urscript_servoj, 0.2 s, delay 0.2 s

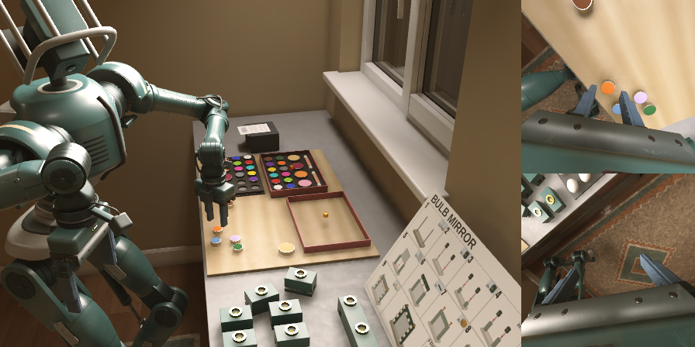R joints 25 101 -6 111 -73 105 -160, 321 -451 319, 0 0 -100, 0 -100 0, 110. L joints 59 44 -81 123 -116 92 -39, 338 142 55, 0 1 -100, 90 -43 -1, 42. Torso joints 372. Base. Camera 754 -1053 878, -20 86 -48, 98 21 -3
servoj([0.4434, 1.7551, -0.0988, 1.9402, -1.2805, 1.8303, -2.7843]) # right
rq_move(0) # right
servoj([1.0244, 0.7615, -1.4122, 2.1456, -2.0198, 1.6006, -0.6723]) # left
rq_move(159) # left
set_torso([0.372])
set_base([0.000, 0.000, 0.0000])

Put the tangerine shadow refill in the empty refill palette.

servoj([0.9927, 0.7557, -1.4371, 2.1163, -2.0651, 1.5642, -0.6844]) # left
